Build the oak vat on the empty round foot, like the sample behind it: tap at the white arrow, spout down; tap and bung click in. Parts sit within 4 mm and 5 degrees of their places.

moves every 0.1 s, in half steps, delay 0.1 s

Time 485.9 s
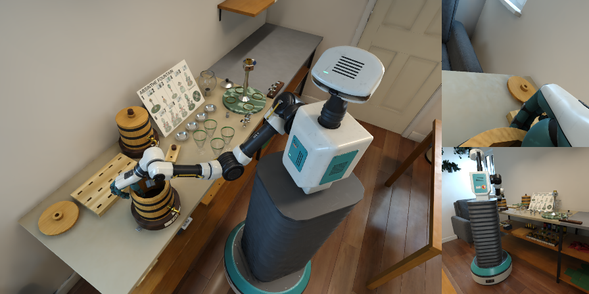C548 R407728381484597483407479470044t510482620i520540614m505541612r488588622l473588610e512709411

R519498471498462501500
R521498473498460501500
R522496475500460500500
R524496476500462500500
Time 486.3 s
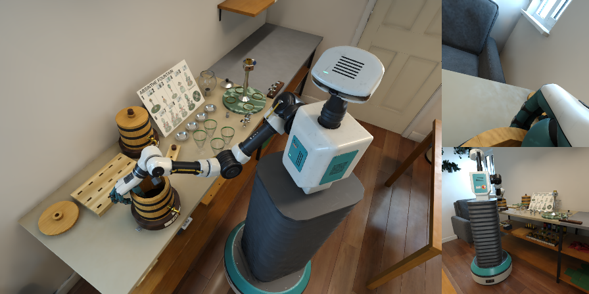C548 R410728376488597480417479449044t510482620i520540614m505541612r488588622l473588610e510708412

R526498475500462500500
R529498477500462500500
R530496481500462500500
R530496483500462500500
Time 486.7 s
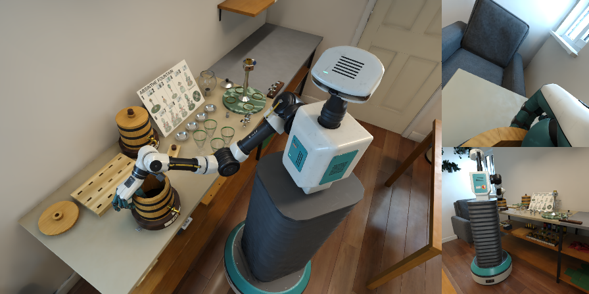C548 R416728370495597477436479426044t510482620i520540614m505541612r488588622l473588610e507706414

R531498484500462500500
R531498484500462500500
R534498488499460498500
R534496490499460498500
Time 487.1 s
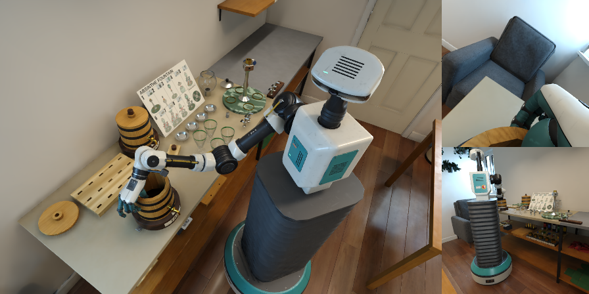C548 R422728367501597477459479411044t510482620i520540614m505541612r488588622l473588610e505704415

R536498493500462500500
R534496494500462500500
R534498496500462500500
R535496498500460500500
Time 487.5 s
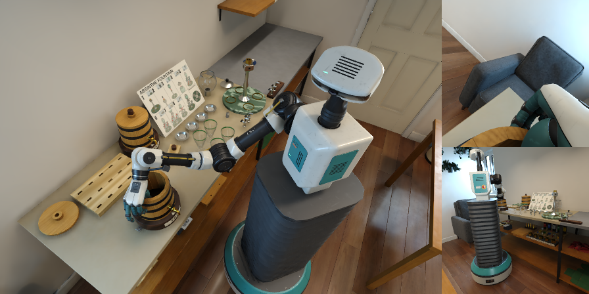C548 R429729366508597478485479403044t510482620i520540614m505541612r488588622l473588610e502700415

R536498502500460500500
R535498504500462500500
R535498504500462500500
R535498506499462498500
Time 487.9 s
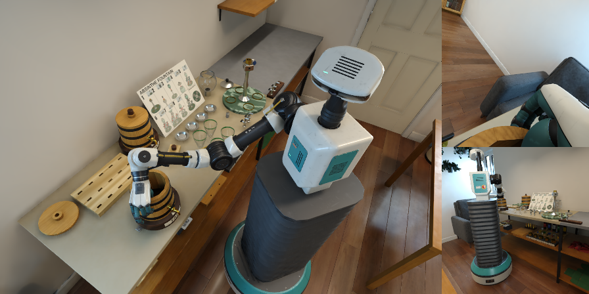C548 R436729367513597481512479403044t510482620i520540614m505541612r488588622l473588610e500697415

R527496506499470498500
R516496504500484500500
hold
hold
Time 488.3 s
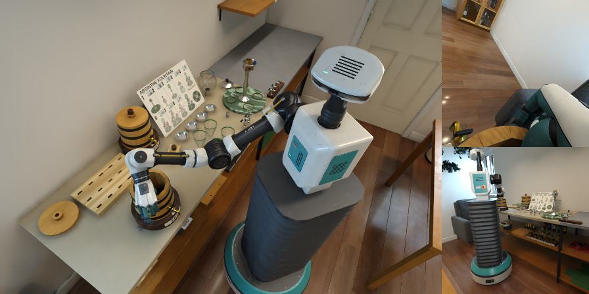C548 R440729368516597483528479407044t510482620i520540614m505541612r488588622l473588610e499695414

hold
R500496506
R500498513502500499500
R498496515
R497496511
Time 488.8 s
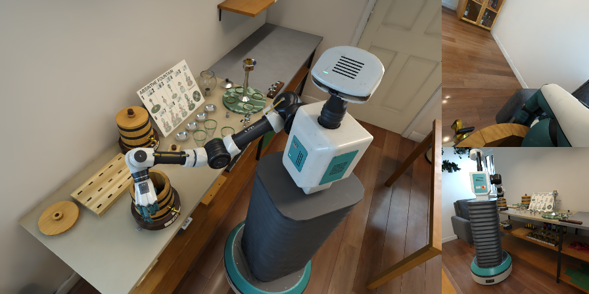C548 R439729370517597484528479406044t510482620i520540614m505541612r488588622l473588610e498695415

R498492507
R500490506i500498499
Ri500497498m500497498
Ri500496497m500496497
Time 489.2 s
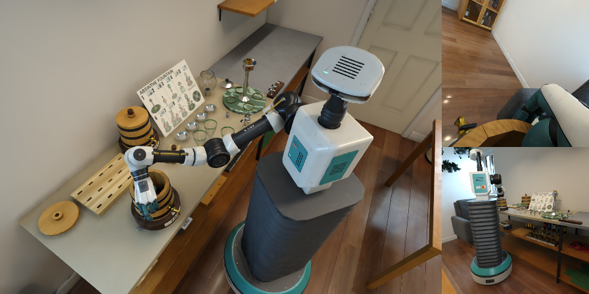C548 R439728371517597484528479406045t510482620i520541615m505543613r488588622l473588610e498695416

Ri499495496m500495496
Ri499494496m501494496
Rm501494495
R499494504
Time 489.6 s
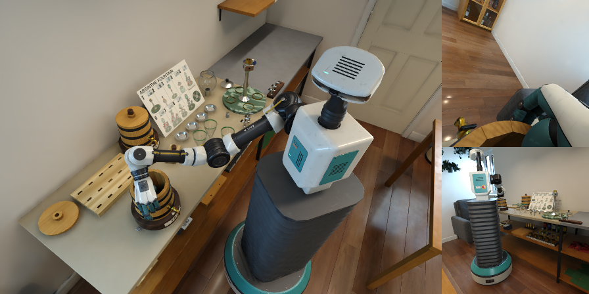C548 R439728371517597484529479406043t510482620i520539614m505541612r488588622l473588610e498695416

R498492509i500496497m501496496
Ri500497498m500497497
Ri500497498m500498497
Ri500497498
Ri500497497
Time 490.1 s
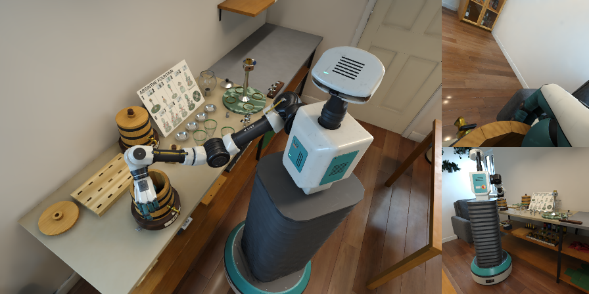C548 R439728372517597484529479406044t510482620i520540614m505542612r488588622l473588610e497694416

hold
R499494504i500496496m499496496
R499492504
Ri499495496m499495496
Ri499494496m500494496
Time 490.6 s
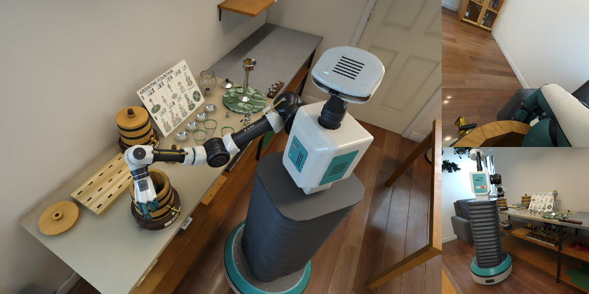C548 R439728372517597484529479406044t510482620i520540614m505542612r488588622l473588610e497694416

Ri498494496
Ri498493496m501493496
Ri499493496
Ri499494497m502495496
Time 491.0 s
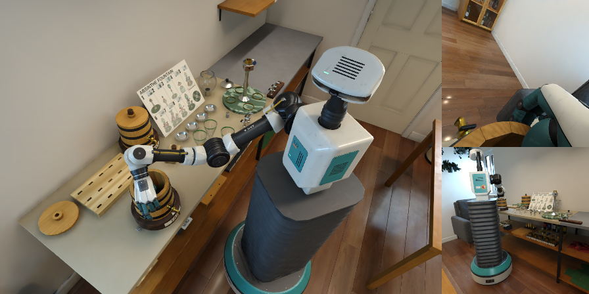C548 R439728371517597484529479406043t510482620i520539614m505540612r488588622l473588610e497694416

R501494504
Ri500496496m501497495
Rm500498495
Ri501498496m500499495
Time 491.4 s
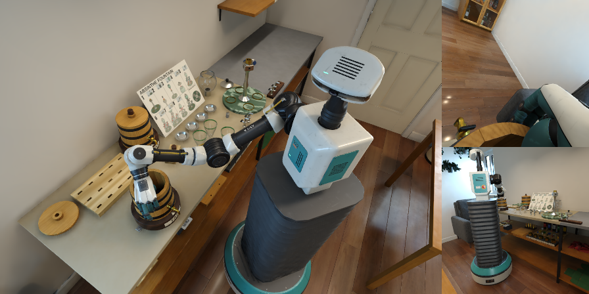C548 R439728371517597484529479406043t510482620i520539614m505541612r488588622l473588610e497694416

Ri500499496
Ri500499497m499498497
R501496502i500498498m499497499
R501500502i499496500m499496500
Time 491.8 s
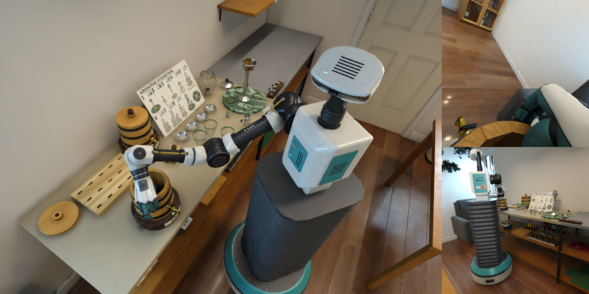C548 R439728372517597484528479406045t510482620i520541612m505542611r488588622l473588610e498695416

R501500498i499495501m500495501
R503502495i499494500m500495501
R506502492i499496500
R505500490i500498499m501498499
